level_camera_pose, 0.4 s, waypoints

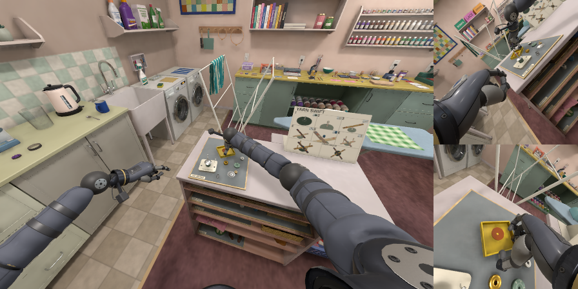R 61 584 645, -11 99 4, 33 0 94, 33, tips 16 14 108, 16 80 109, 6 43 74, -10 40 66, -21 39 59. L -266 530 393, 22 94 27, -57 35 -74, 0, tips 33 -78 95, 29 -109 121, 6 -40 64, -9 -37 59, -22 -37 54. Base. Head -17 40. Camera 629, 0 64 77, 100 0 0
R515646411489599504533500594033t500500500i500500500m500500500r500500500l500500500 L433633348522594527443535426000t500500500i500500500m500500500r500500500l500500500 B500500500 E500500

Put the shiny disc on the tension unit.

R516646396487599497484501599032t500501500i500499500r500500499l500500499 Lt500499500i500500501l500499500 E501500
